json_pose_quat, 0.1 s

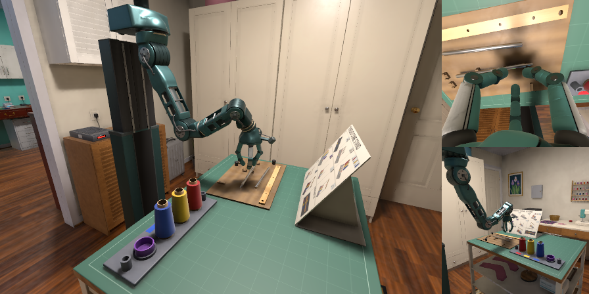R 514 72 106, -1 0 -100, -52 -86 1, 31, tips 0 -24 153, 20 12 153, -20 12 153. Base. Camera 838 -670 452, -50 80 -32, 85 53 0
{"arm": {"position": [0.514, 0.072, 0.106], "rotation": [0.003, 0.963, -0.269, -0.003], "gripper": 0.031, "thumb": [0.000, -0.024, 0.153], "index": [0.020, 0.012, 0.153], "middle": [-0.020, 0.012, 0.153]}, "base": [0.000, 0.000, 0.000]}

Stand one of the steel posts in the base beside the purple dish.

{"arm": {"position": [0.501, 0.117, 0.096], "rotation": [0.000, 0.976, -0.218, 0.000], "middle": [-0.021, 0.011, 0.153]}}
